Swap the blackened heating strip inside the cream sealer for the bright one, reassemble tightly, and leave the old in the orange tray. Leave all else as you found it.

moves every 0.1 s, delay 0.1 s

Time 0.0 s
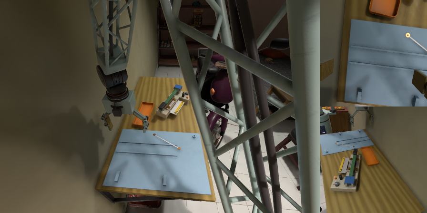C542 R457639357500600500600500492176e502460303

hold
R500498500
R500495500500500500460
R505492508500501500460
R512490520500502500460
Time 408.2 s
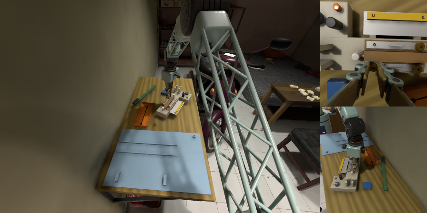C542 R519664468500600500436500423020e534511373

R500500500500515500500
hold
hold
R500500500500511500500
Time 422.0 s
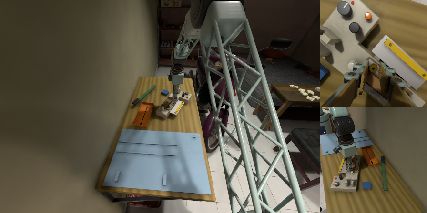C542 R531664461500600500514500401026e541505370

R500500500500458500500
R500500500500459500500
R500500500500459500500
R500500500500458500500
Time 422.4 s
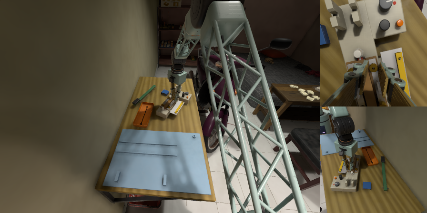C542 R531664461500600500569500428026e541505370

R500499500500458500500
R500500500500459500500
R500500500500459500500
R500500500500459500500
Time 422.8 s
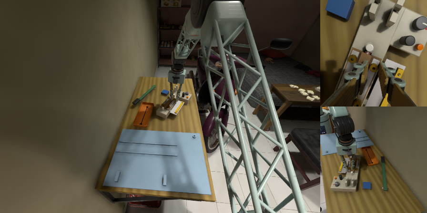C542 R531664461500600500598500482026e541505370

R500500500500458500500
R500500500500458500500
R500500500500459500500
R500500500500459500500
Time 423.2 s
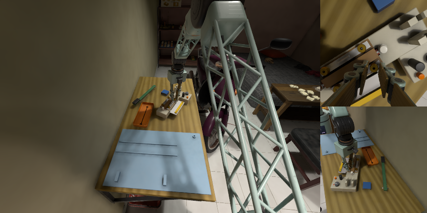C542 R531664461500600500590500543026e541505370

R500500500500458500500
R500500501500458500500
R500500500500459500500
R500500500500459500500
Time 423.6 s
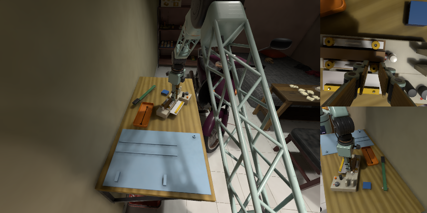C542 R531664461500600500548500588026e541505370

R500499500500458500500
R500500500500458500500
R500500500501459500500
R500500500501459500500
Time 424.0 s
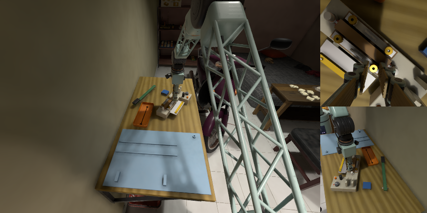C542 R531664461500600500488500599026e541505370

R500499500500459500500
R500500500500458500500
R500500500500458500500
R500500500500460500485
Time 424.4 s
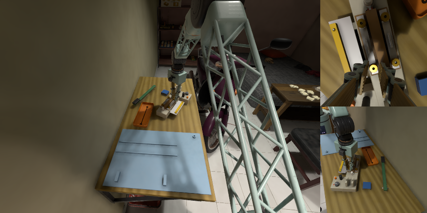C542 R531664461500600500432500574026e541505370

R500500500500473500500
R500500500500489500500
hold
hold
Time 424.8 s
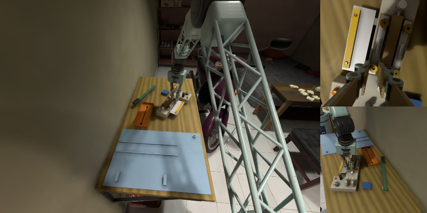C542 R531664461500600500409500541020e541505370

hold
hold
hold
R500499500500517500500
R500499500500535500500
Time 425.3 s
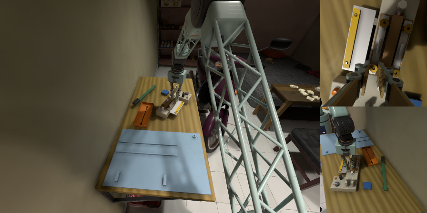C542 R531664461500600500410500543020e541505370

R500499500500542500500
R500499500500541500500
R500499500500541500500
R500499500500541500500
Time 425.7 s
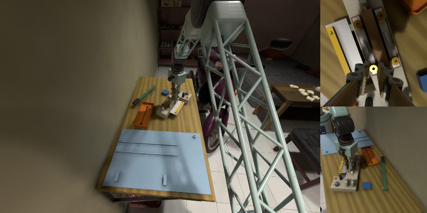C542 R531664461500600500451500587020e541505370

R500499500500541500500
R500499500500542500500
R501499500500542500500
R501499500500542500500
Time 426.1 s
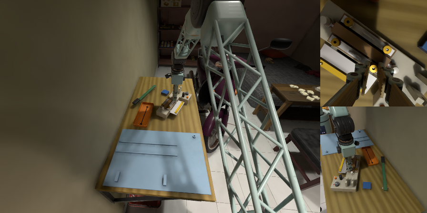C542 R531664461500600500512500599020e541505370

R500499500500542500500
R500499500500541500500
R500499500500541500500
R501499499500542500500
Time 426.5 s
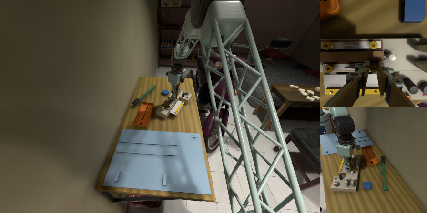C542 R531664461500600500567500574020e541505370

R501499499500542500500
R500499499500541501500
R500499499499541500500
R500499499499542500500
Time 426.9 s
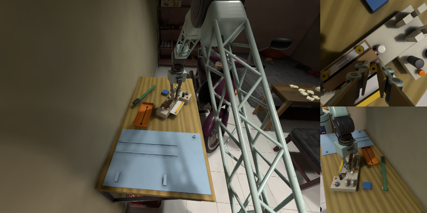C542 R531664461500600501598500521020e541505370

R500499499499542500500
R500499499500541501500
R500499499500541500500
R500499499500542500500
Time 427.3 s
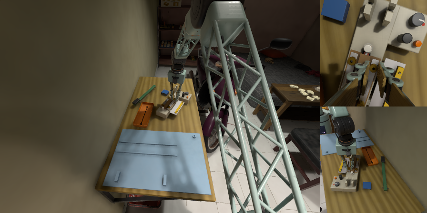C542 R531664461500600500592500460020e541505370

R500499499500542500500
R500499499500541501500
R500499499500541500500
R500499499500542500500
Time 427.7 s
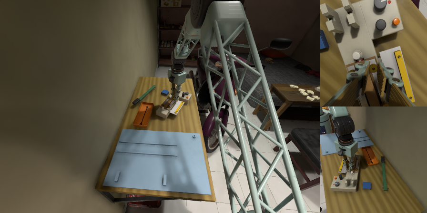C542 R531664461500600500551500414020e541505370

R500499500500542500500
R500499500500542501500
R500499500500541501500
R500499500500541500500
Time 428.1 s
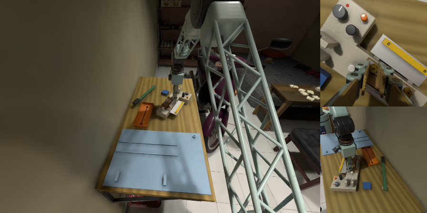C542 R531664461500600500491500400020e541505370

R500499500500542500500
R500499500500542500500
R500499500500542500500
R500499500500533500510
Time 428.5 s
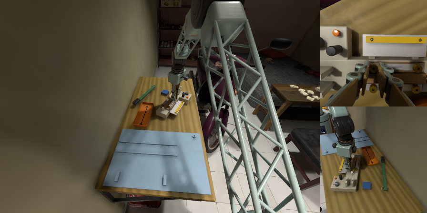C542 R531664461500600500434500425020e541505370

R500499500500517500507
hold
hold
R500501500500492500500
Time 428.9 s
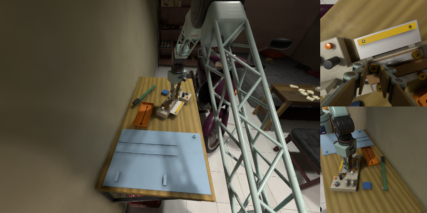C542 R531664461500600500419500442027e541505370

R500501500500476500500
R500500500500463500500
R500500500500458500500
R500500500500458500500
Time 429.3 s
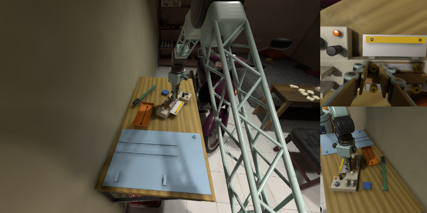C542 R531664461500600500447500415027e541505370

R500500500500458500500
R499500500500458500500
R500500500500458500500
R500500500500459500500
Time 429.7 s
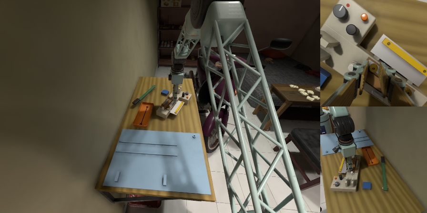C542 R531664461500600500507500400027e541505370

R500500500500459500500
R500500500500458500500
R500500500500458500500
R500499500500459500500
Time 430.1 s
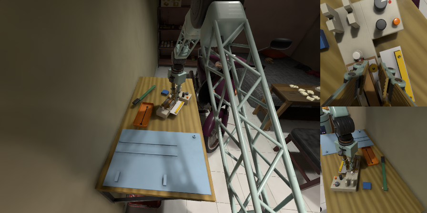C542 R531664461500600500564500423027e541505370

R500499500500459500500
R500500500500459500500
R500500500500458500500
R500500500500458500500
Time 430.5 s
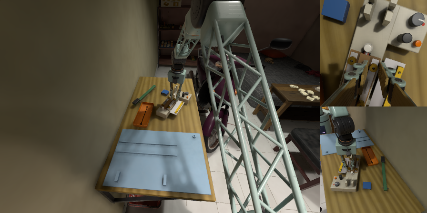C542 R531664461500600500597500475027e541505370

R500500500500459500500
R500500500500459500500
R500500500500459500500
R500500500500458500500
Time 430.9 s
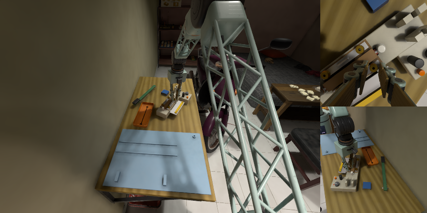C542 R531664461500600500593500536027e541505370

R500500500500458500500
R500500500500459500500
R500500500500459500500
R500500500500458500500
